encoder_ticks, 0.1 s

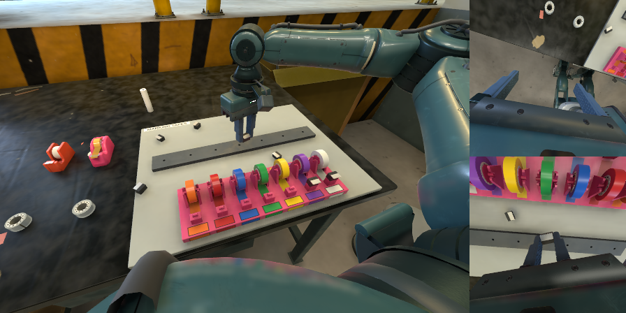R joints 107 46 -99 104 102 -90 43, 451 -197 121, 0 0 -100, -23 97 0, 24. L joints 12 127 19 113 -43 100 -150, 289 336 312, 0 0 -100, 0 -100 0, 110. Torso joints 267. Base. Head -22 45. Camera 105 -30 418, 66 -26 -70, -37 -93 0
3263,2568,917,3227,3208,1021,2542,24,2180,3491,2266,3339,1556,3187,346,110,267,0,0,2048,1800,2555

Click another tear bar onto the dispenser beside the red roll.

3291,2548,941,3334,3246,1022,2715,0,2180,3491,2266,3339,1556,3187,346,110,267,0,0,2048,1800,2555
